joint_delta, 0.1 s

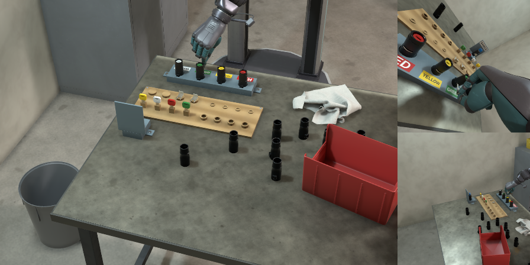R joints -1 71 51 -37 -39 34, 664 -63 50, 1 -27 -96, 96 -26 8, 0, tips 16 44 120, 21 56 120, 5 34 81, -8 30 74, -17 31 66. Torso joints 676. Base. Camera 2237 465 1192, -71 -25 -66, -31 95 -3

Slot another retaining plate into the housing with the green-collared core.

R491499504462483564500t500506497i499497499m500499499r500500500l500500501
